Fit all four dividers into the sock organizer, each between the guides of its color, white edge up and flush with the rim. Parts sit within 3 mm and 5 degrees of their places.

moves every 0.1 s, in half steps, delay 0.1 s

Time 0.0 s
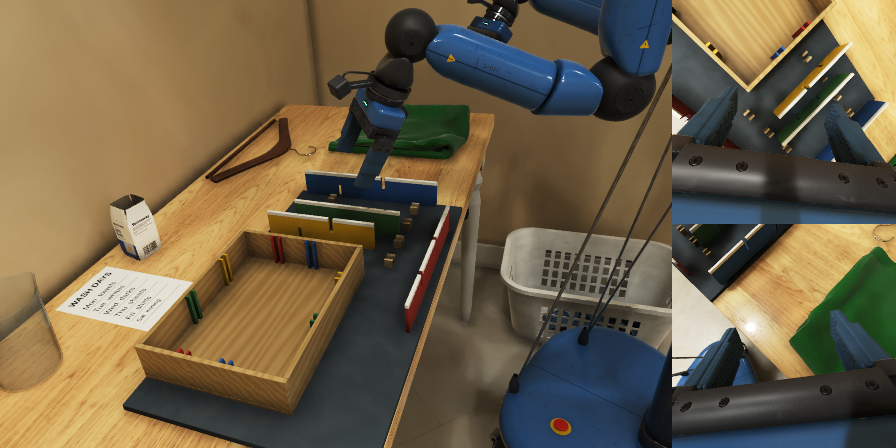C532 R567598565438572468450496587094e663570532 L498600454458590508475480595094e599571444

hold
B501503502
B502511506
B503523512
B505534518
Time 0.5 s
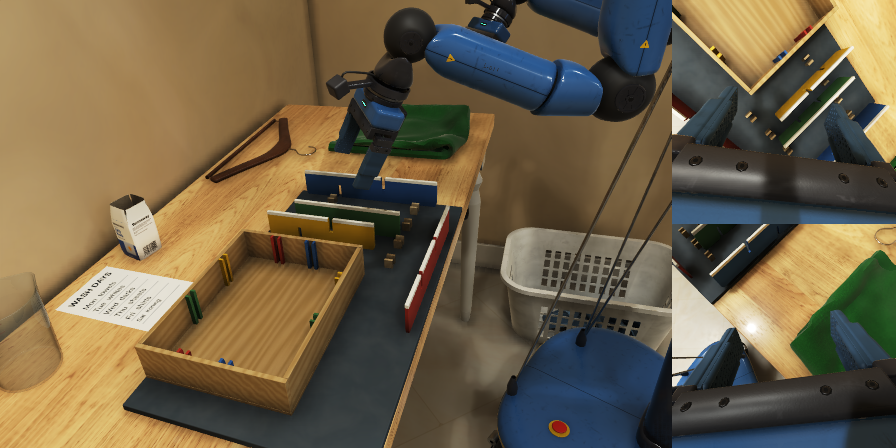C532 R565598563438571467449496586094e661570531 L497599451457590507474480595094e597571443

B506543523
B507550527
B507555530
B507557531
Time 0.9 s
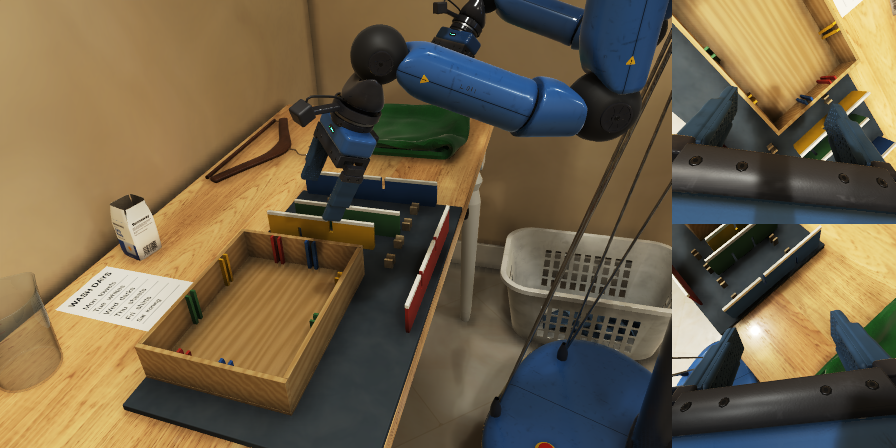C532 R542598543441572463443496582094e643570520 L482600427457590504467480592094e585571428

B507556531
B507553530
B507549527
B506542523
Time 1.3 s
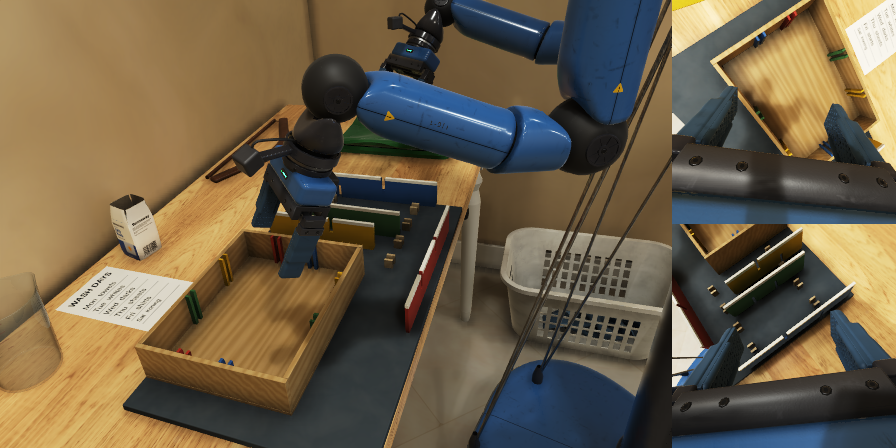C532 R517598516445572457436496576094e619570503 L468600395457590501459480589094e571571405

B505534519
B503523513
B502512507
hold
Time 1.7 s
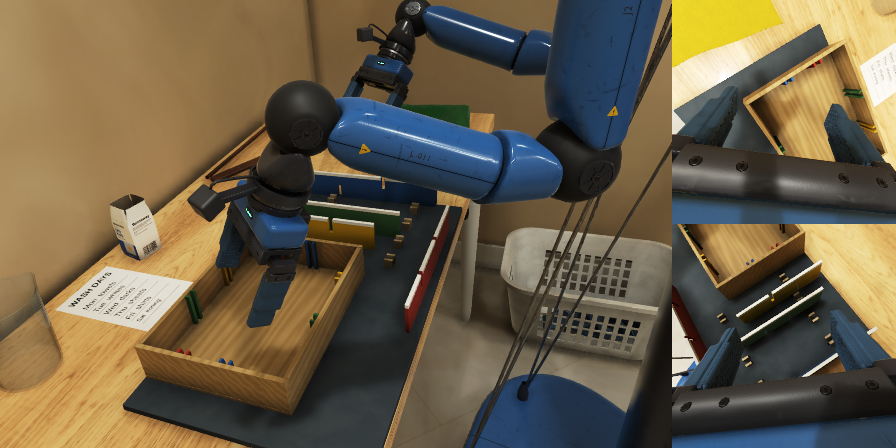C532 R504598500447572455432496573094e605570491 L461600377457590499454479587094e562571391

hold
hold
hold
hold
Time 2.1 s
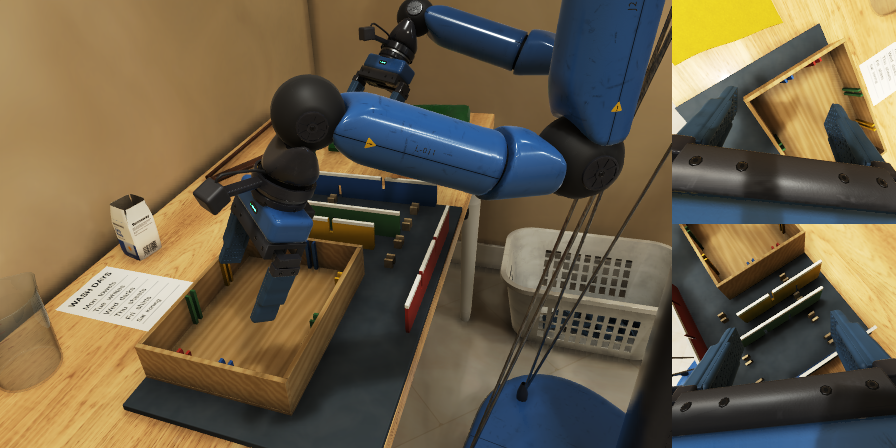C532 R505598501447571454432496573094e605570491 L462599378457590498454480587094e562571390

hold
hold
hold
hold
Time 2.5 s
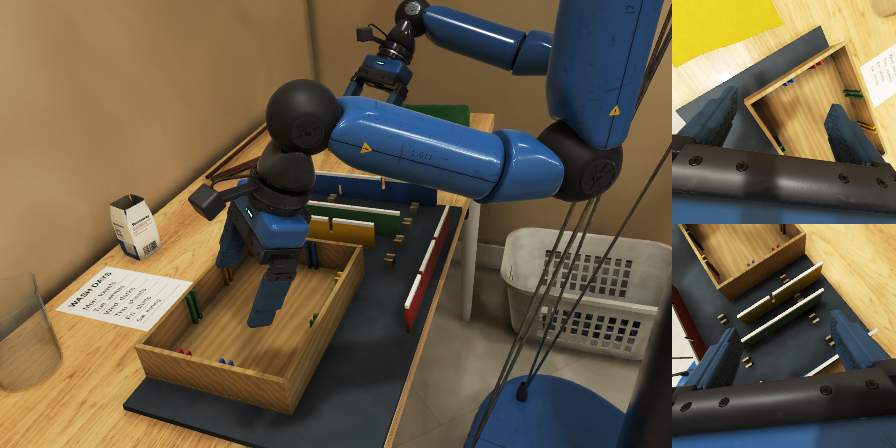C532 R503598500447572455432496573094e604570490 L461600376457590498454480586094e562571390

hold
R506498510506502497500 L505500507501498498460
R514496521513508493500 L510502514505496496460
R527498539529516488500 L521502529510494494460
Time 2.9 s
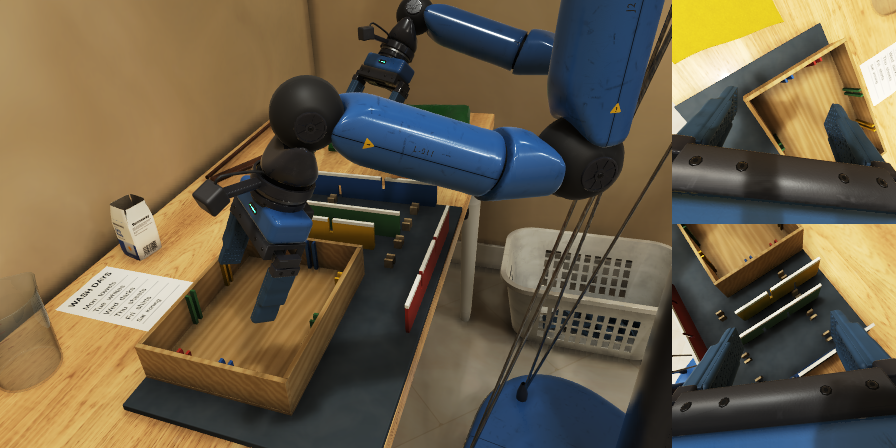C532 R505598502448574458433495574094e605570490 L462600378458591498453480586094e562571390

R543502561545522483500 L531500545512490495500
R558502580558530483500 L541498560513486498460
R565502592561534487500 L546498571512484502460
R569500592543530491500 L551498576514482503465
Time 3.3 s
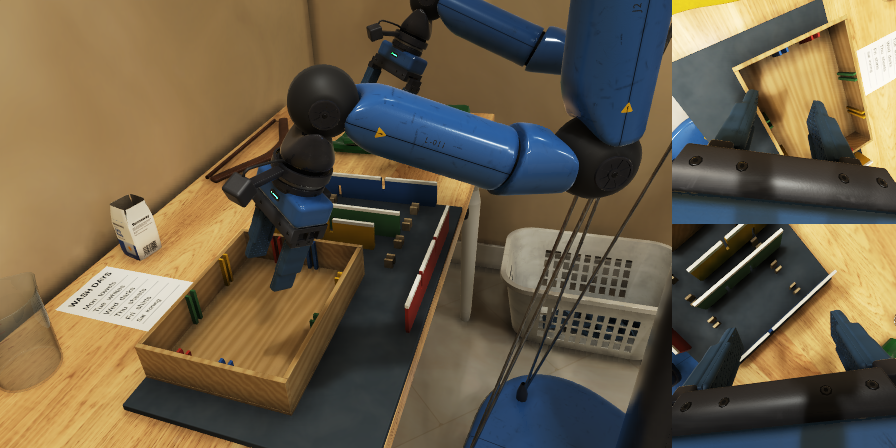C532 R515598516453588497446474580094e610571487 L469600389460592503445474579047e567571391

R569500588522526493500 L554498578517482502500
R568502585512524495500 L558500580520484497500
R567502584507522495500 L565502583522486493500
R567500584507522495500 L572504583523486490500
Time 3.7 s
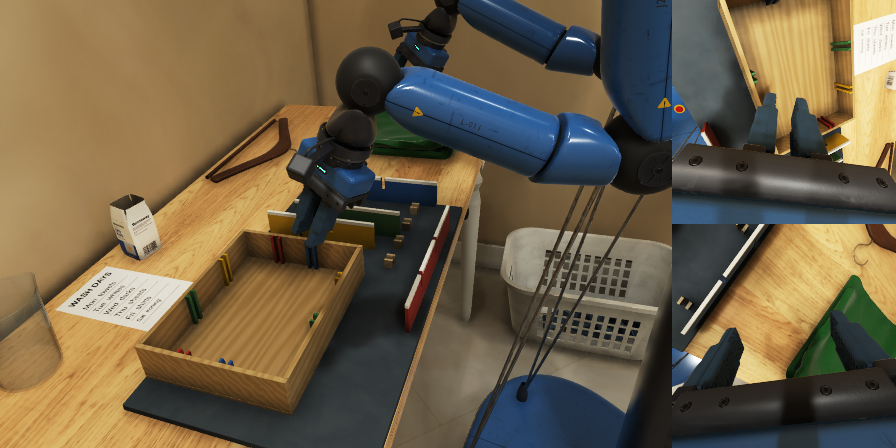C532 R530599536458589520460463584094e618571483 L482600406460591509435465567019e580569388

R568500583505522494500 L577508581524484488500
R568502581503522495500 L583522579524484483500
R567502580500522496500 L590538578524486476500
R560500572505520496500 L598554576526488459500
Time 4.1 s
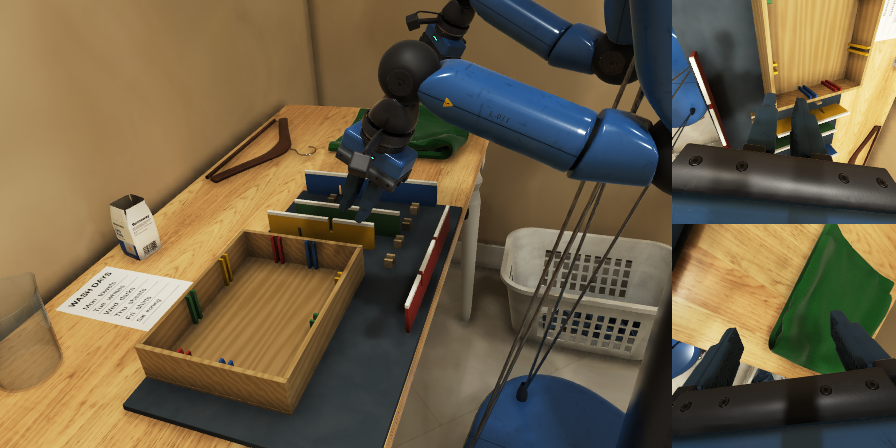C532 R545599554466590528473462588094e618571483 L499603424468592521424462552019e588567379

R547500561508516497500 L601566571527492444500
R531500543510512498500 L598570562525492439500
R518500525507508499500 L589566553521492443500
R510500512504504500500 L567562540516494456500
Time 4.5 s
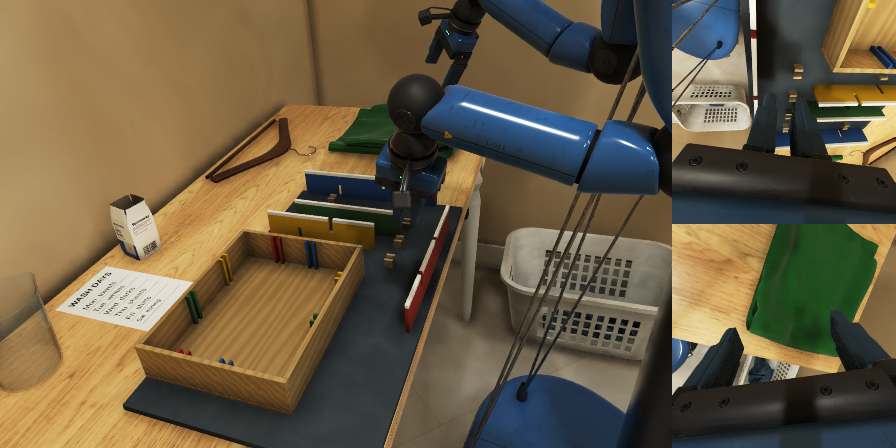C532 R554599565471588536482457589094e617571483 L521617438502593536410486541019e588566375

L545556526512496472500
L525542513506498488500
L511526506503500495500
L502514501
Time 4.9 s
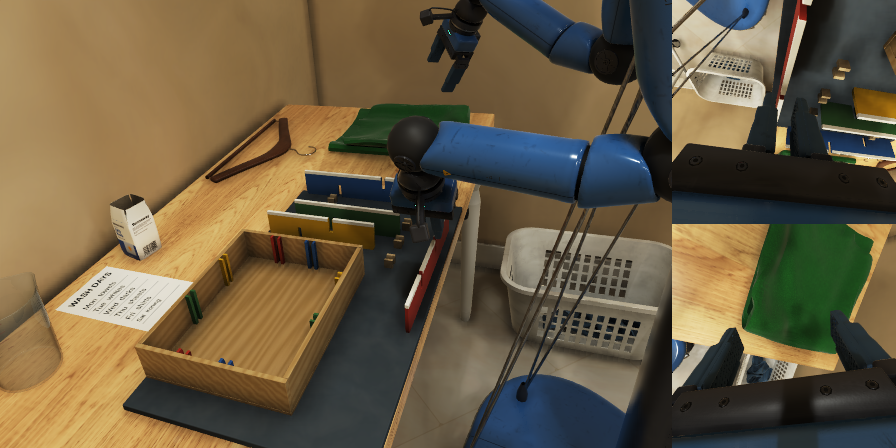C532 R555599566471588538483456588094e618571483 L529627443517589542407499538019e586567375

hold
hold
hold
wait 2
L500510500
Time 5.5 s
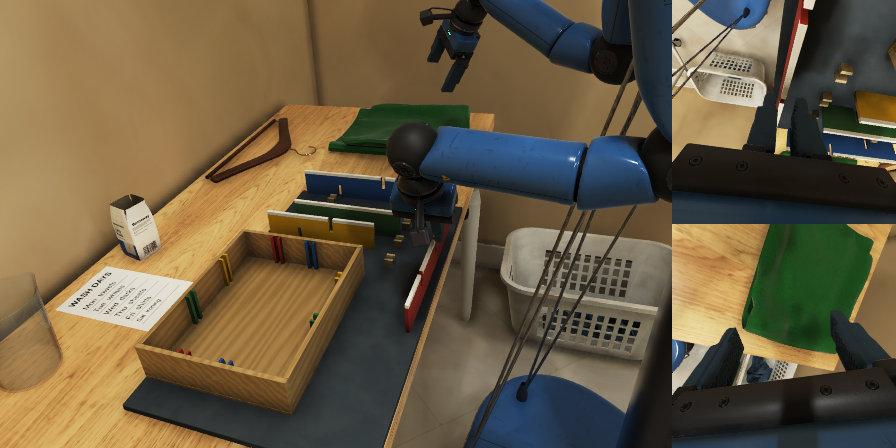C532 R555599566471588538483456588094e618571483 L530629443518589543408500538019e586567376

L499520497
L498528499
L500534500
L500534500
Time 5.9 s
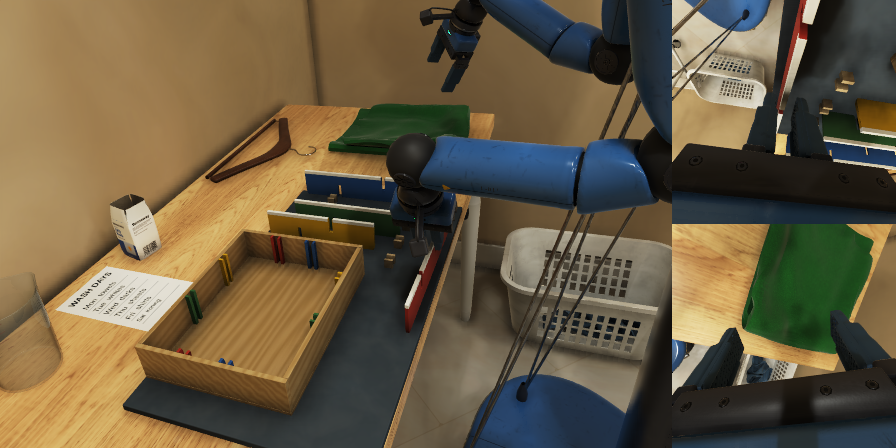C532 R555599566471588538483456588094e618571483 L529634443518589543408500538019e586567376

L500530500
L500518500
hold
hold
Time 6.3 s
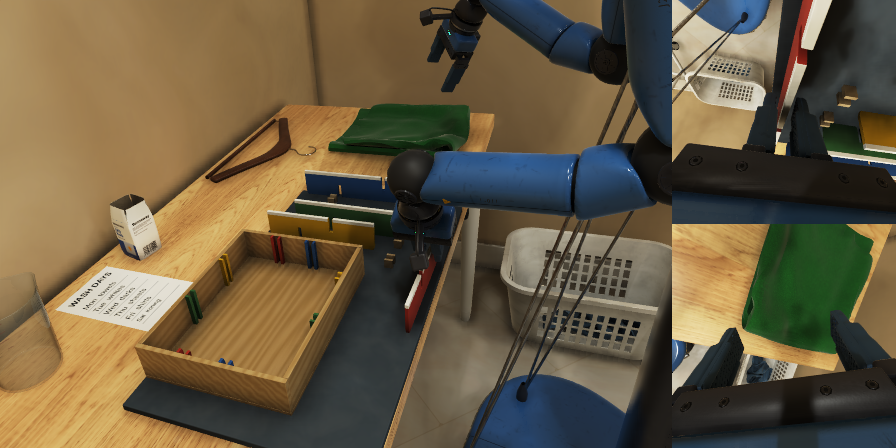C532 R555599566471588538483456588094e618571483 L529639443518589543408500538019e585567377

hold
L501500498500500500481
hold
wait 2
L500498500
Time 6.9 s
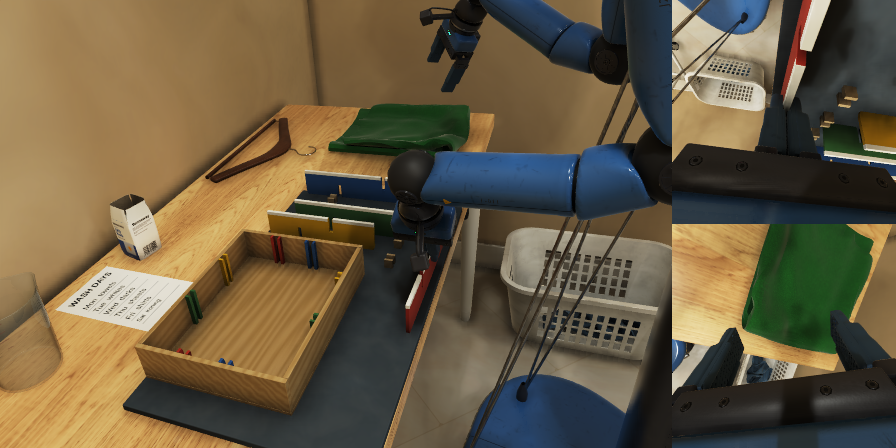C532 R555599566471588538483456588094e618571483 L530639443518589543408500538006e585567377

hold
L500490500
L500476500
L499454502
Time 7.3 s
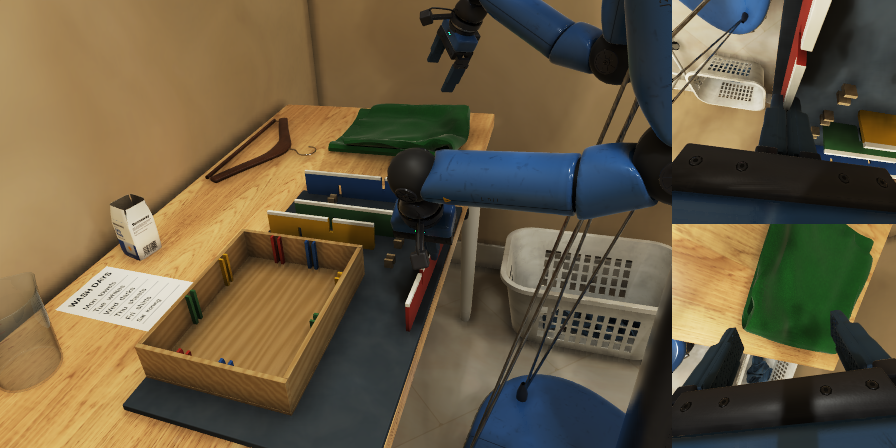C532 R555599566471588538483456588094e618571483 L530638443518589543408500538005e585567377

L500430500
L498418499500498500500
L496422500500494500500
L485440499500484500500
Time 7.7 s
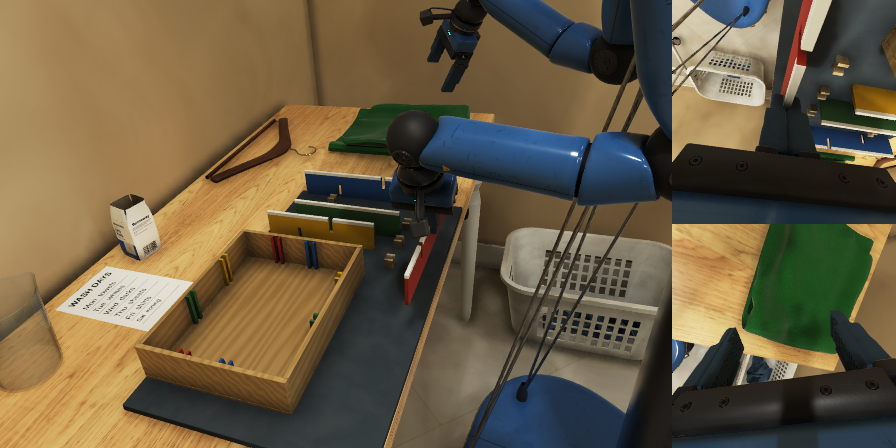C532 R555599566471588538483456588094e618571483 L529623443517589543407500537005e587567376

L470466498500472500500
L457486496500460500500
L447496493500448500500
L439498491500440500500
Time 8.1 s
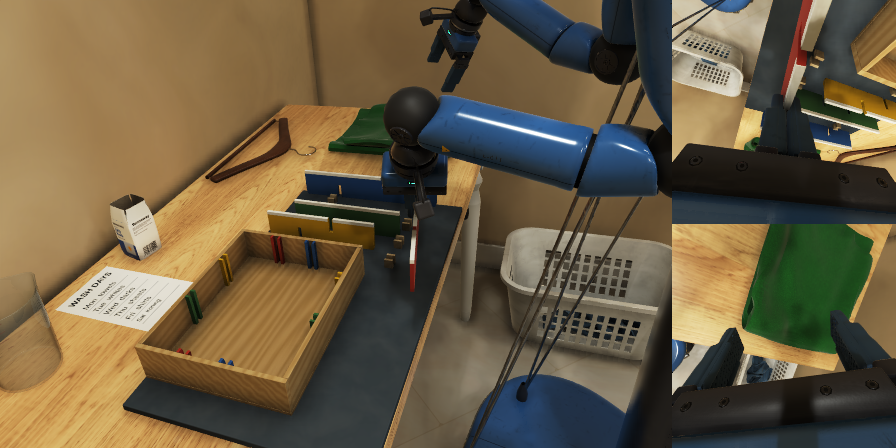C532 R555599566471588538483456588094e618571483 L522616442506589545401500513005e588566376

L438500490500440500500
L438500490501440503500
L438500488499438502500
L441498487500438500500
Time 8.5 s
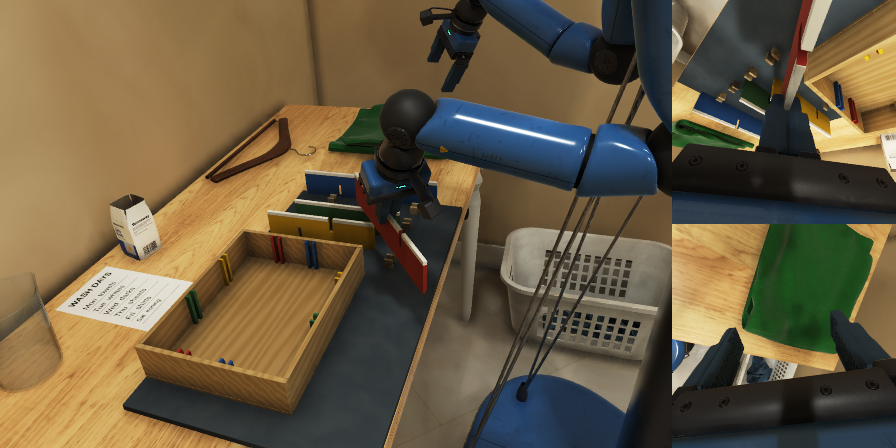C532 R555599566471588538483456588094e618571483 L508616440484589543406500467005e588567377

L441498487500440500500
L439500486499440502500
L439498486499438502500
L442498486502438501500
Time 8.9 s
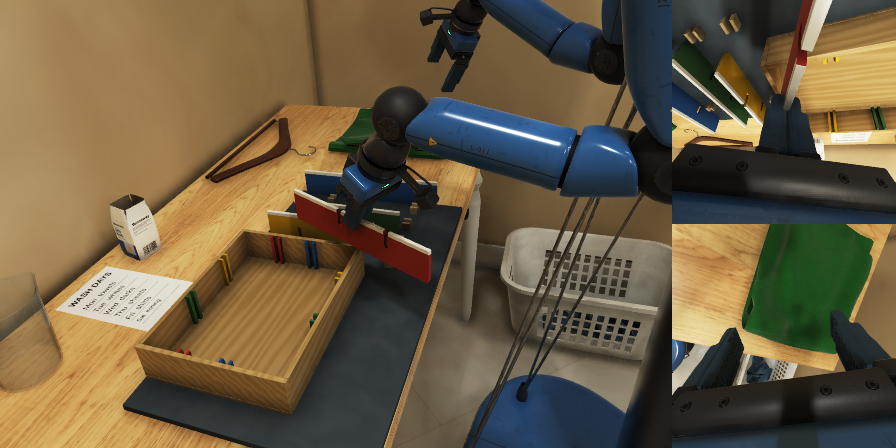C532 R555599566471588538483456588094e618571483 L495616437466589531430499428005e584568378

L441498483502438501500
L443498484500440500500
L443498484500440500500
L444500482500438500500
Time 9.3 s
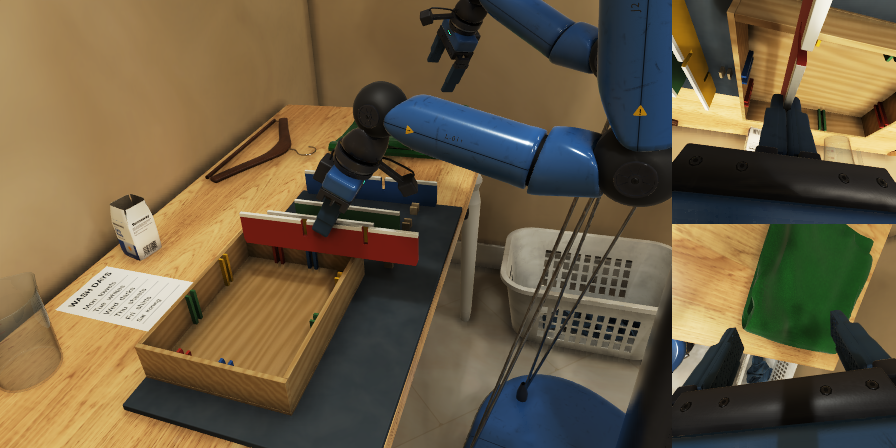C532 R555599566471588538483456588094e618571483 L482616434456589513470500405005e576570382

L446500483500438500500
L447498484500438500500
L447498484500438500500
L447498484500440500500
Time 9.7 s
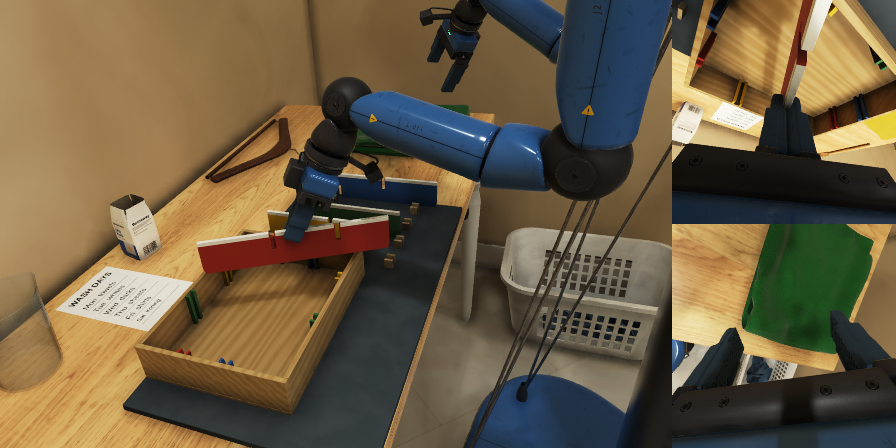C532 R555599566471588538483456588094e618571483 L470616430455589492517500401005e564571389

L449498485499440502500
L449498485499440502500
L449498485502440501500
L452498484502440501500
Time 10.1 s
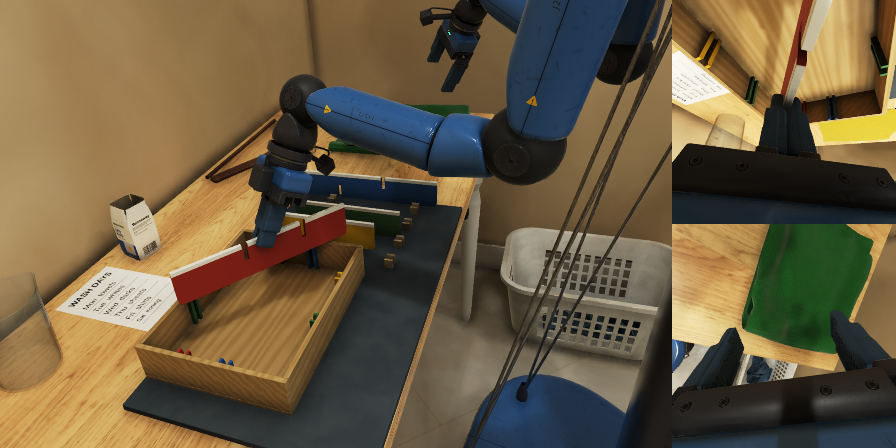C532 R555599566471588538483456588094e618571483 L459616427461588474555499416005e550569399

L454498485500440500500
L456504489500444500500
L464514490502454501500
L476520494502468501500
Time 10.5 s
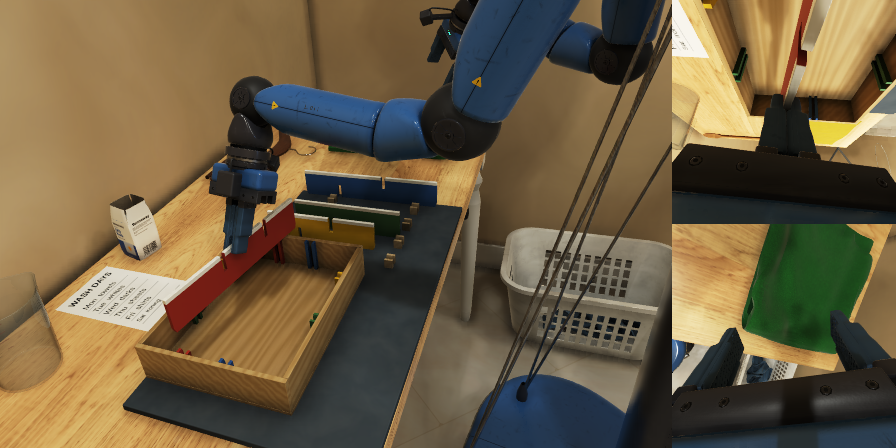C532 R555599566471588538483456588094e618571483 L449617424476588460586500448005e532564408

L487520495500482500500
L495514497500492500500
L500506500
hold
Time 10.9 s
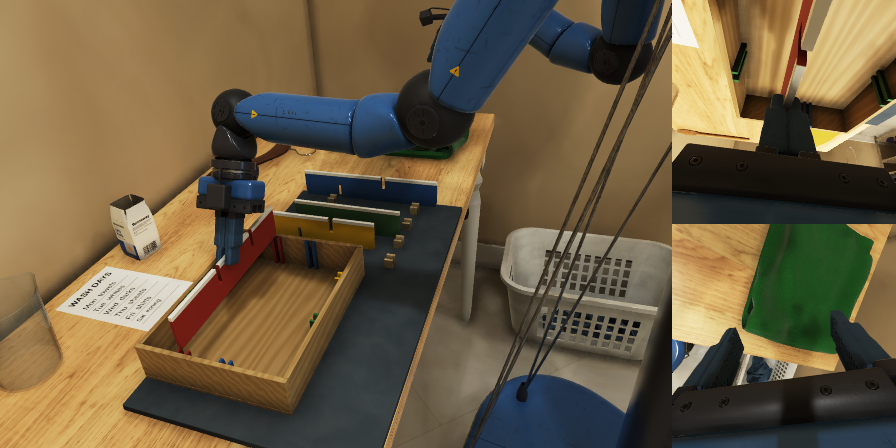C532 R554599566471588538483456588094e618571483 L445621423483589457593500464005e525560411

hold
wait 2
L501500503
L501502503
L502506501
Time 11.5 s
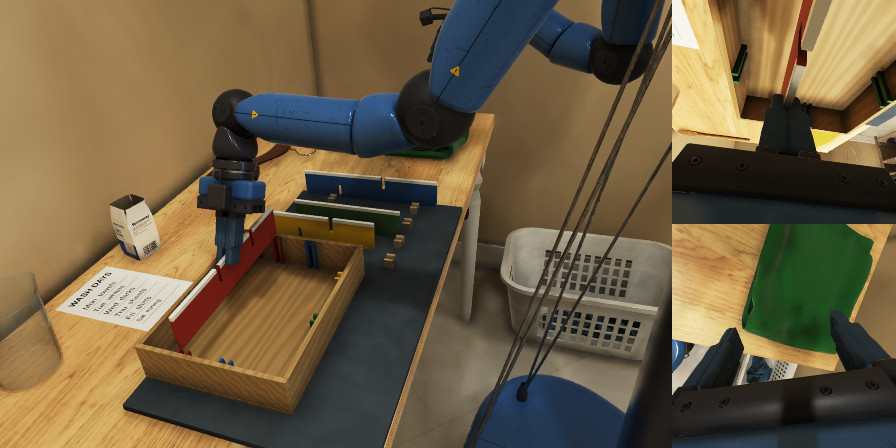C532 R554599566471588538483456588094e618571483 L445621423483589457593500464005e525560411

L500510500
L500510500
L500510500
L500510500
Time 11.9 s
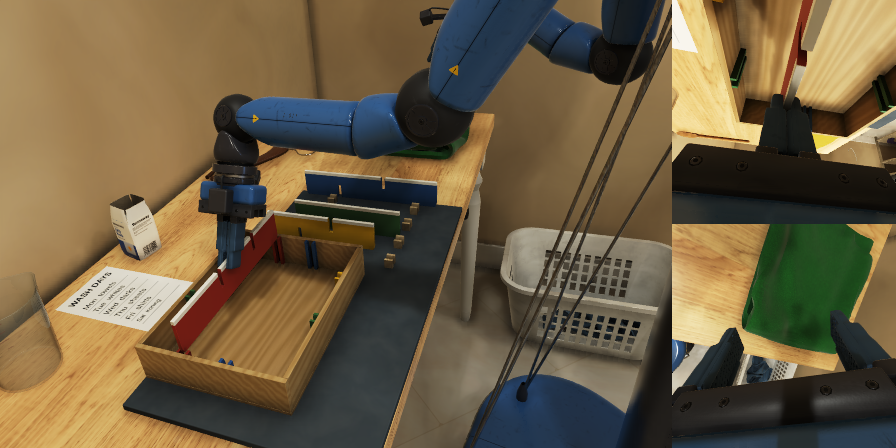C532 R555599566471588538483456588094e618571483 L445624423483589457593500463005e525560411

L500510500
L500510500
L501510498
L500510500
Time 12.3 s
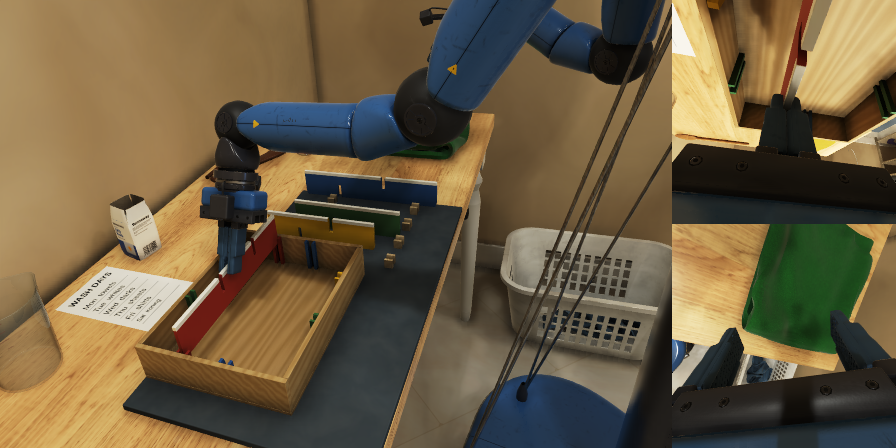C532 R555599566471588538483456588094e618571483 L445626423483589457593500464005e524559411

L502510501
L502510501
L501510498
L500510500
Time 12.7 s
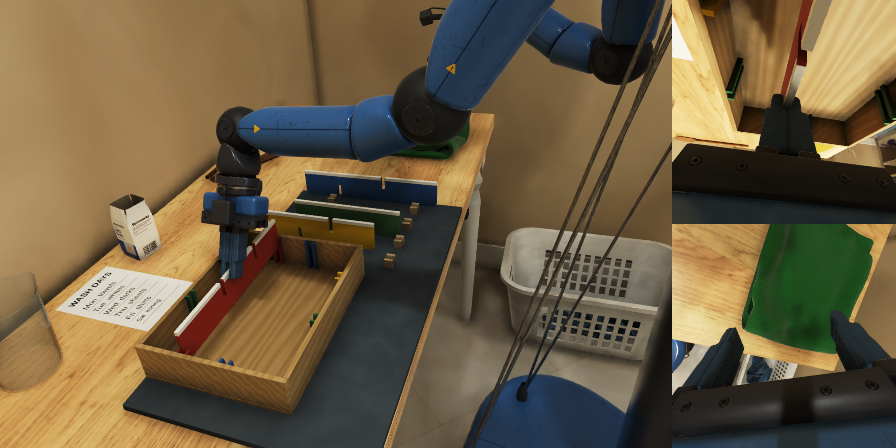C532 R554599566471588538483456588094e618571483 L445629423483589457593500463005e524559411

L500510500
L500510500
L500510500
L500510500
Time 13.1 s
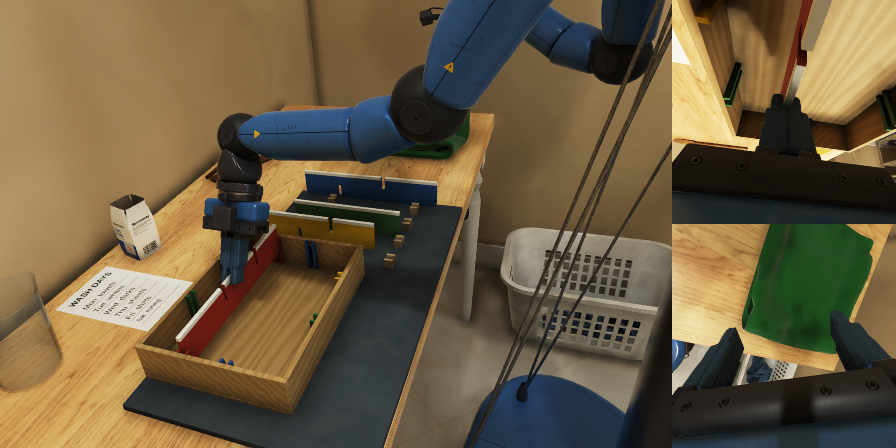C532 R555599566471588538483456588094e618571483 L445631423483589457593500464005e523559412

L502510501
L502510501
L500508500
L500508500
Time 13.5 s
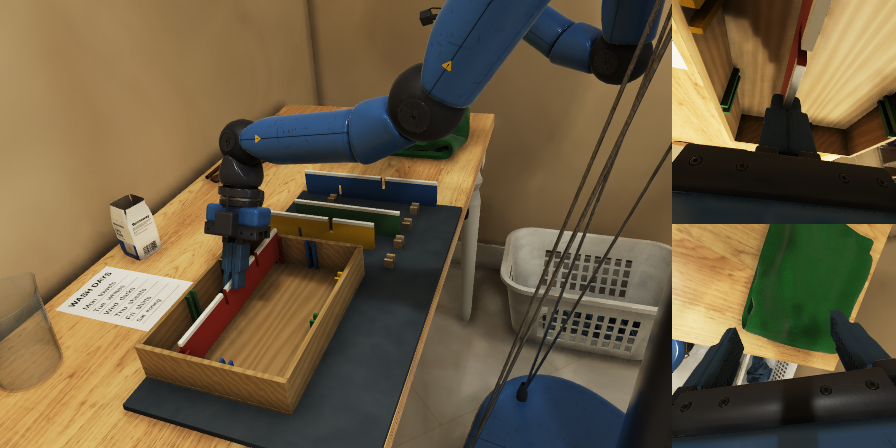C532 R555599566471588538483456588094e618571483 L445634423483589457593500464005e523558412

L500510500
L500510500
L501510498
L501510498
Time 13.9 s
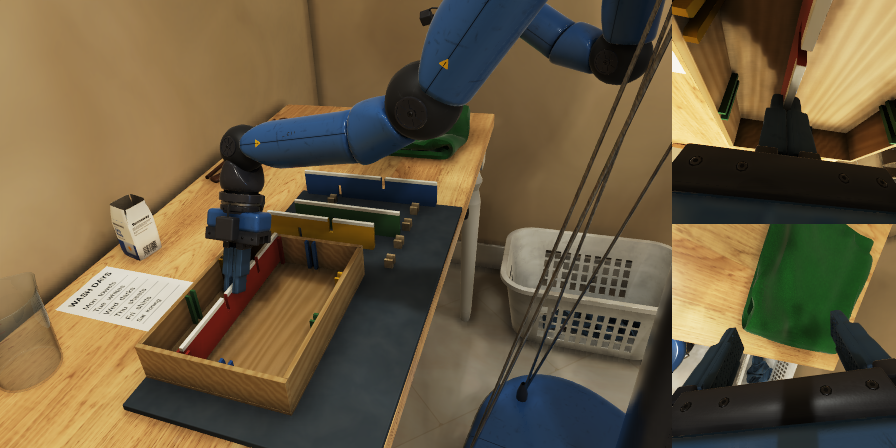C532 R554599566471588538483456588094e618571483 L445636423483589457593500463005e522558413

L500510500
L500508500
hold
hold
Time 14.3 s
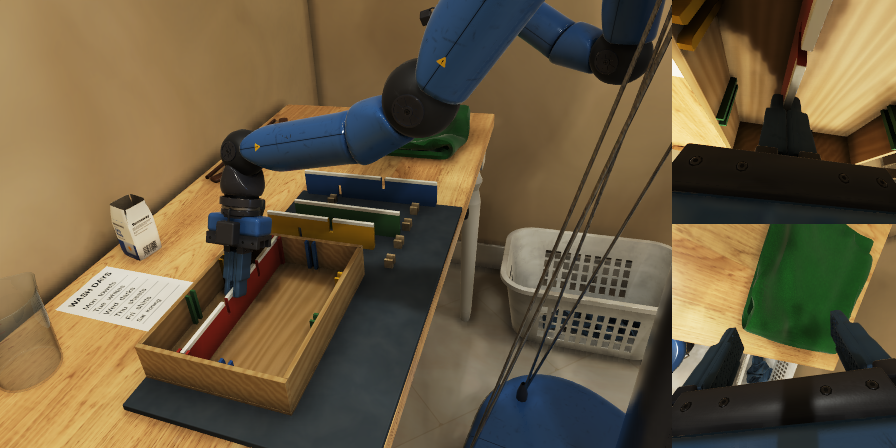C532 R555599566471588538483456588094e618571483 L445638423483589457593500464005e521557413

L500502500499500502514
hold
L500500500
L500498500
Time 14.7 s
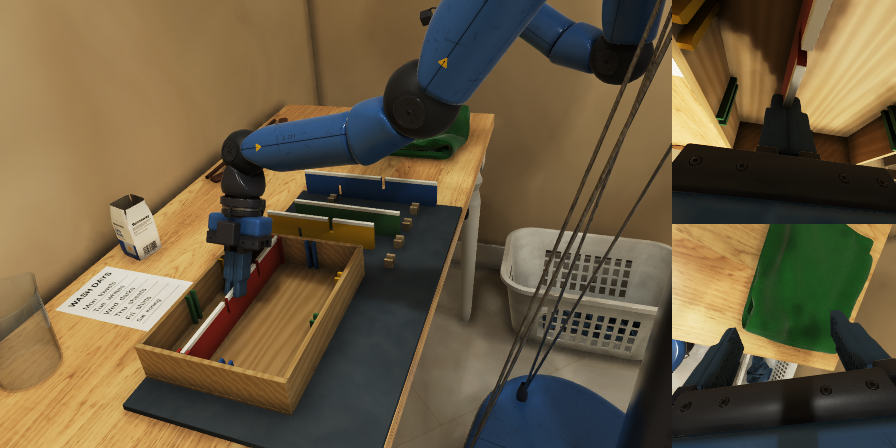C532 R555599566471588538483456588094e618571483 L445638423483589457593501464009e521557413

hold
L501494498
L503482499
L502470501
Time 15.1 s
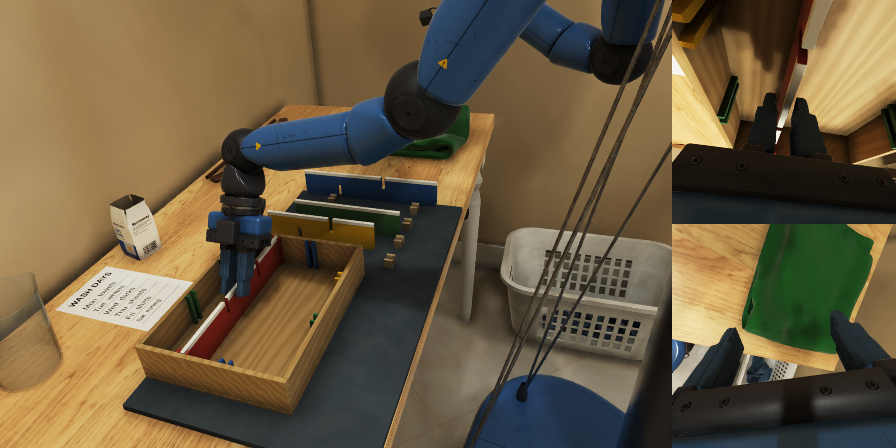C532 R554599566471588538483456588094e618571483 L445637423483588457593501463019e522558413

L503454504501502498500
L503442506503506499500
L509458518512516502500
L516482533523528503500
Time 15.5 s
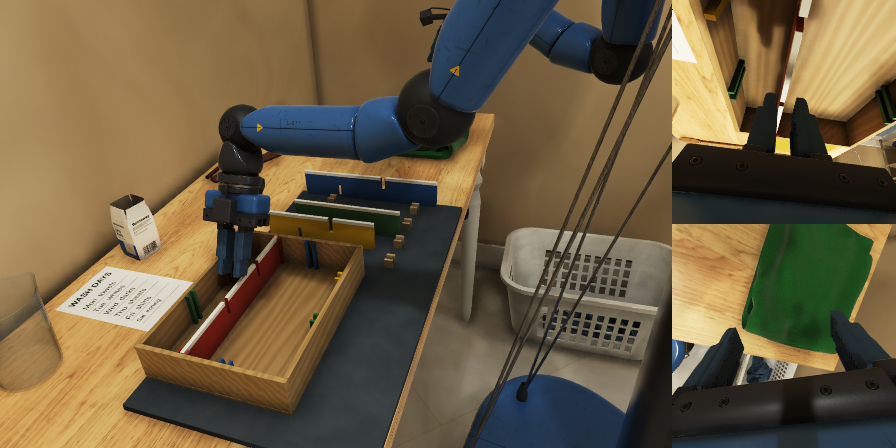C532 R554599566471588538483456588094e618571483 L446627424481589460592502460019e525560411

L522496548536542510500
L527500561545552517500
L533500567543556522500
L535496568535556523500
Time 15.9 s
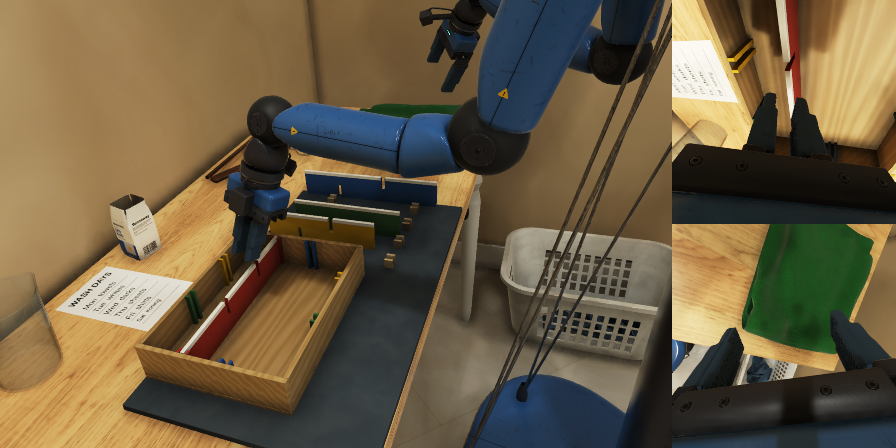C532 R554599566471588538483456588094e618571483 L451626436465593494573524436019e540567403

L536498564517554515500
L536500561498550508500
L537502560490548506500
L537502558489546508500
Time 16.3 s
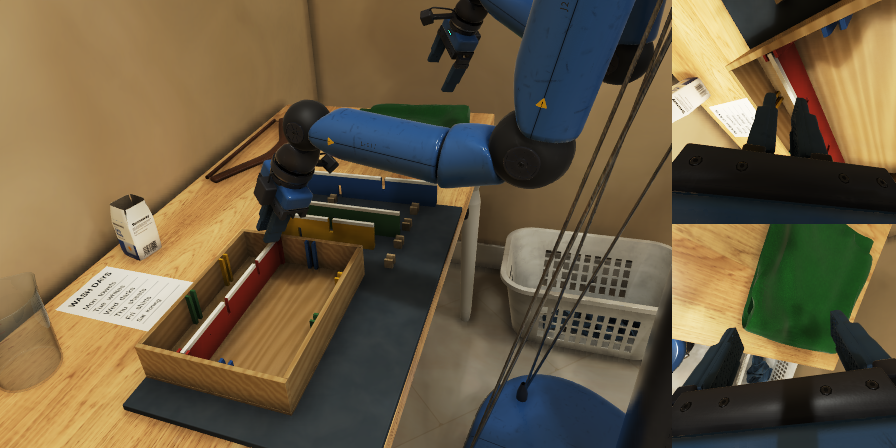C532 R555599566471588538483456588094e618571483 L459625450459589518540535415019e551570397

L540500557489546508500
L541498555489546508500
L540500553482544509500
L538502552472542510500
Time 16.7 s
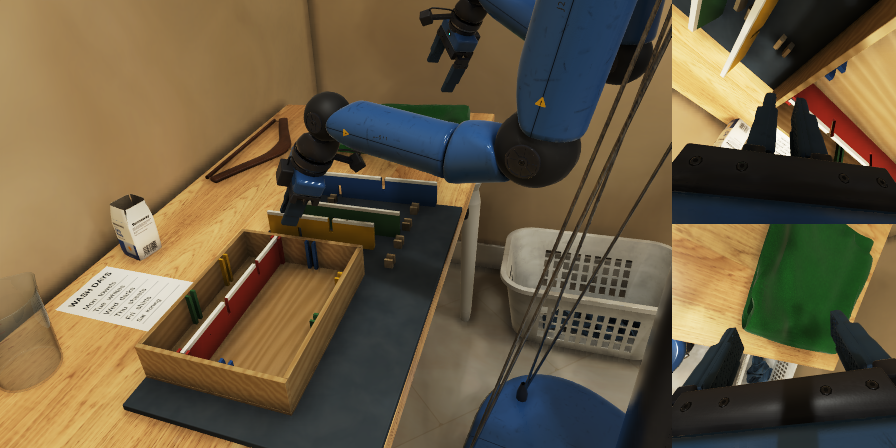C532 R555599566471588538483456588094e618571483 L468625462460589524506528404019e553570398

L537500551470540514500
L533500549472538515500
L528508542478534516500
L523514534488528514500
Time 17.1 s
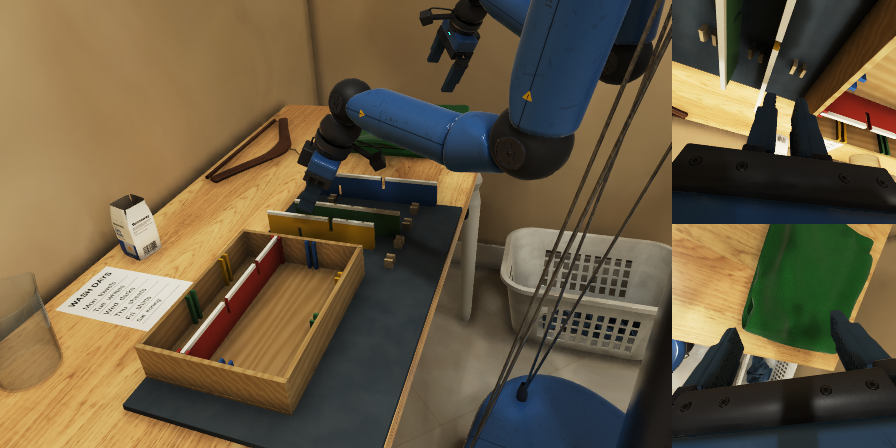C532 R554599566471588538483456588094e618571483 L475626473457589517475506403019e553570402

L516516522495518509500
L508514511498508504500
L503508504499504502500
hold
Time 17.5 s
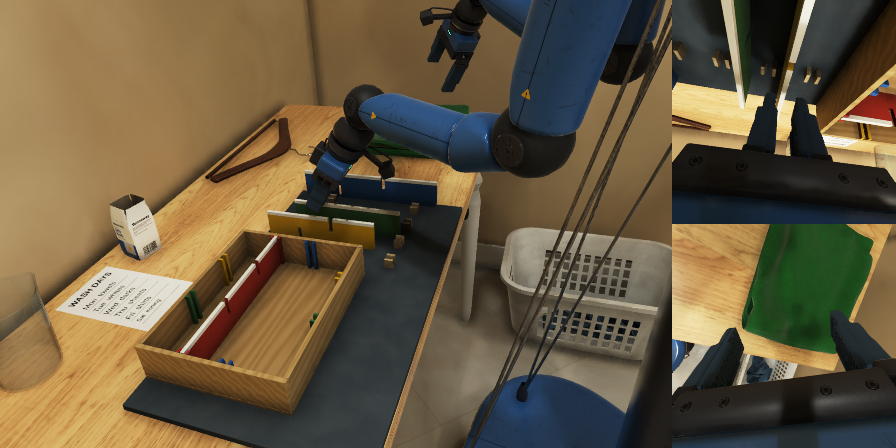C532 R555599566471588538483456588094e618571483 L478629477453587518464500407019e554569403

hold
L500510500
L498520499
L498528499
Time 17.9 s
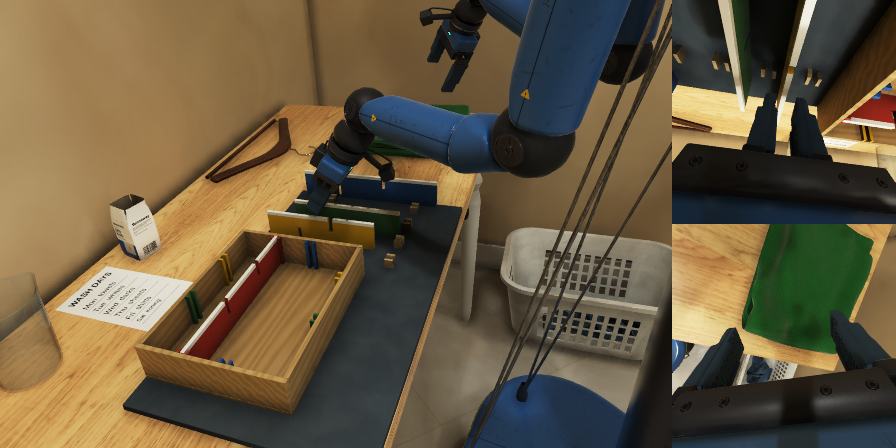C532 R555599566471588538483456588094e618571483 L478631477453586518463499407019e554569403

L500532500
L500532500
L500528500
L500518500
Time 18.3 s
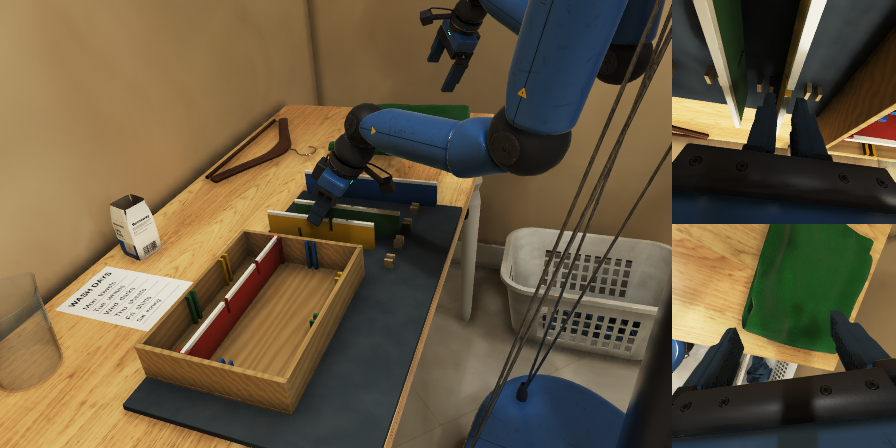C532 R555599566471588538483456588094e618571483 L478637477453586518463499407019e553569404

hold
hold
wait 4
L501498498
hold
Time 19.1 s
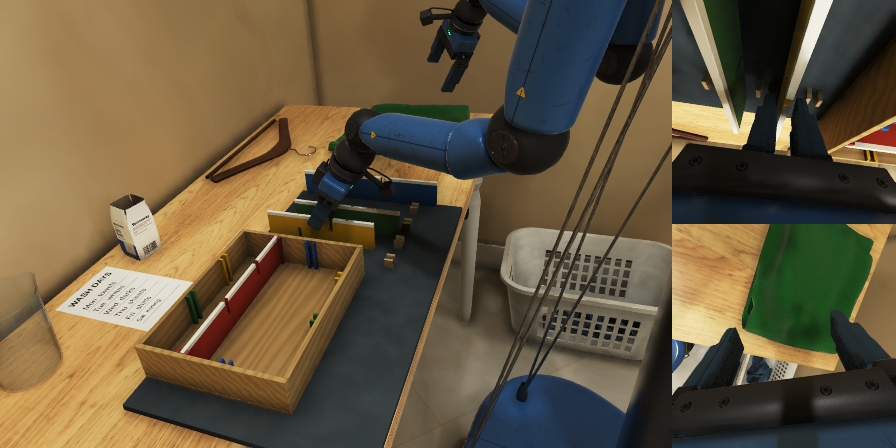C532 R555599566471588538483456588094e618571483 L478639477453586518463500407019e552569405

hold
L500500500
L500500500500500500481
hold
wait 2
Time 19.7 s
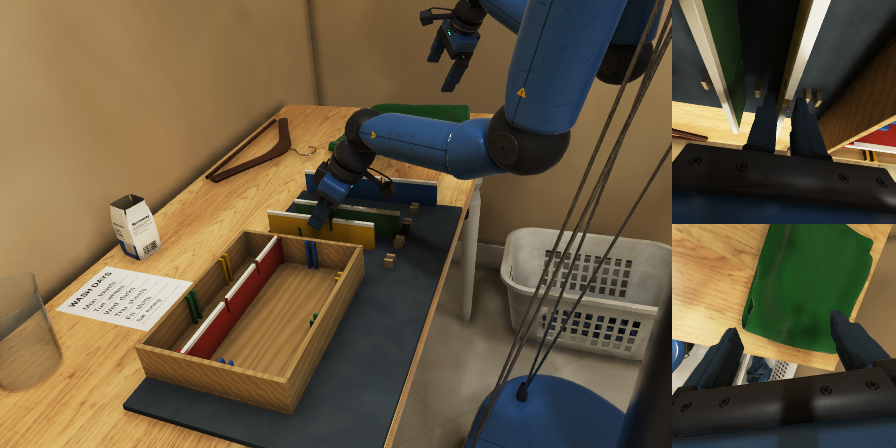C532 R555599566471588538483456588094e618571483 L478639477453586518463500407019e553569404

hold
hold
L500498500
L500486500
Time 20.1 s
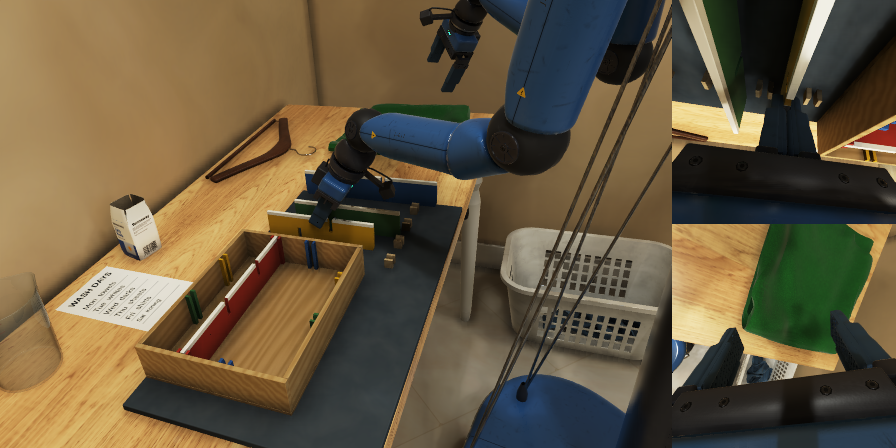C532 R555599566471588538483456588094e618571483 L478639477453586518463500407005e553569404

L500468500
L500444500
L501424498
L498420495
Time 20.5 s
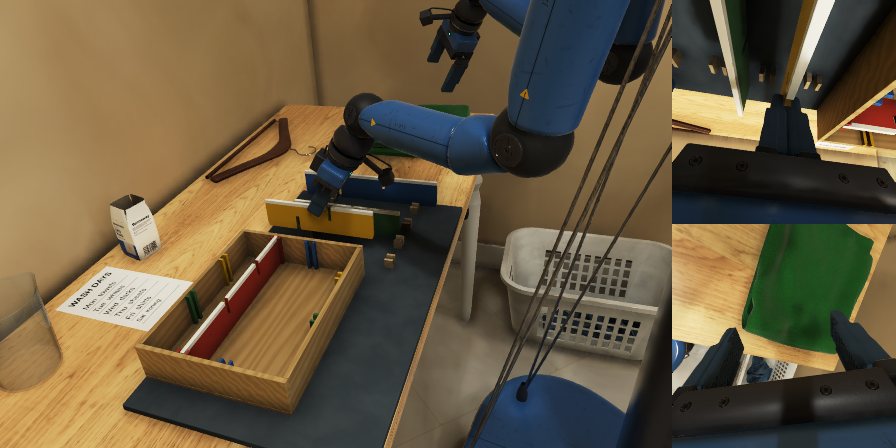C532 R554599566471588538483456588094e618571483 L478632477453586518463500407005e553569403

L494428486
L484450465
L476474442
L465490421
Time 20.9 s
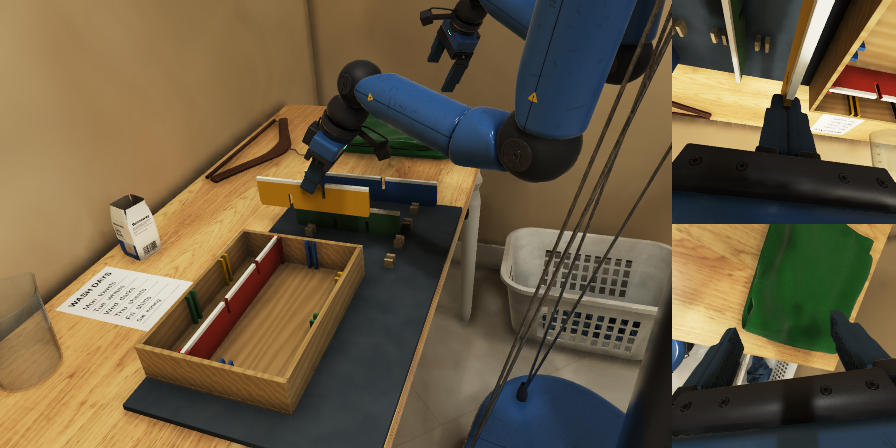C532 R555599566471588538483456588094e618571483 L476617471453587518463500407005e555570401

L459498402502498501500
L456500394
L459502397500500500500
L464512414
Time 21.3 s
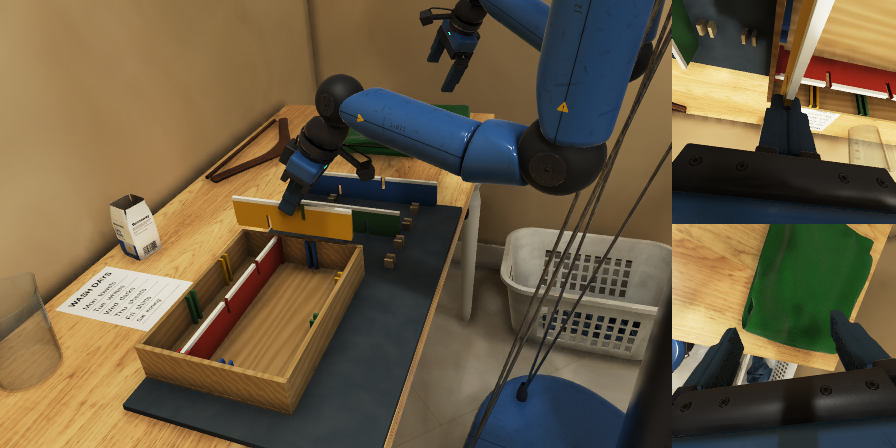C532 R554599566471588538483456588094e618571483 L467616450453586519463501407005e559571394

L472522433
L482524457
L491518477
L497510492
